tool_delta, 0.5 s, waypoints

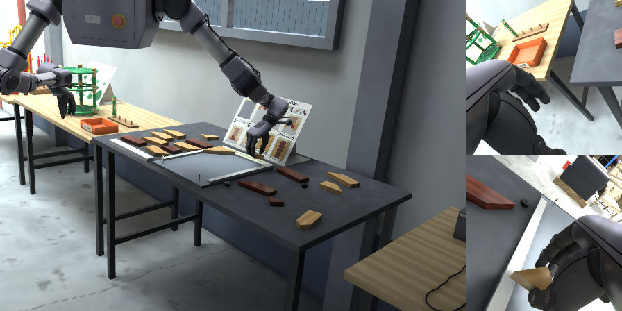R 138 538 1726, -5 100 -5, -78 -7 -62, 23, tips 15 28 124, 22 67 125, 5 65 125, -12 43 56, -28 40 51. L -710 468 1901, 0 100 0, -11 0 -99, 60, tips 15 -9 124, 24 -84 125, 5 -84 125, -14 -85 122, -36 -85 110. Base. Camera 613, 2 30 95, 100 -7 0

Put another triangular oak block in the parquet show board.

R502500499500500500485t501512497i499493498m500494498r500500500l500500500 L501501501500500500500t500499500i500500500m500500500r500500500l500500499 B500524539
